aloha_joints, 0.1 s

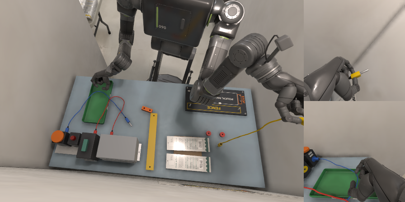R joints -8 14 -16 131 -37 -99 112, 363 -301 107, 60 -3 -80, -5 -100 0, 13, tips 17 27 107, 17 67 108, 7 43 74, -10 40 66, -22 40 59. L joints 62 -1 8 120 -55 -96 73, 465 426 569, 90 33 -28, 33 -94 -3, 3, tips 18 -34 106, 18 -58 108, 6 -45 62, -10 -43 56, -22 -42 51. Torso joints 347. Base. Camera 682 132 971, -37 -14 -92, -34 94 -1
[1.076, -0.011, 0.145, 2.103, -0.966, -1.682, 1.273, 0.03, 0.018, -0.034, 0.106, 0.018, -0.058, 0.108, 0.006, -0.045, 0.062, -0.010, -0.043, 0.056, -0.022, -0.042, 0.051, -0.138, 0.245, -0.273, 2.281, -0.652, -1.729, 1.958, 0.13, 0.017, 0.027, 0.107, 0.017, 0.067, 0.108, 0.007, 0.043, 0.074, -0.010, 0.040, 0.066, -0.022, 0.040, 0.059, 0.347, 0.000, 0.000, 0.000]

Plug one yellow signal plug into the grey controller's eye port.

[1.085, 0.033, 0.055, 2.093, -0.971, -1.679, 1.349, 0.00, 0.019, -0.042, 0.102, 0.020, -0.049, 0.103, 0.006, -0.044, 0.063, -0.010, -0.043, 0.056, -0.022, -0.042, 0.051, -0.139, 0.245, -0.272, 2.282, -0.651, -1.729, 1.958, 0.14, 0.017, 0.028, 0.106, 0.017, 0.067, 0.108, 0.007, 0.043, 0.074, -0.010, 0.040, 0.066, -0.021, 0.040, 0.059, 0.347, 0.000, 0.000, 0.000]
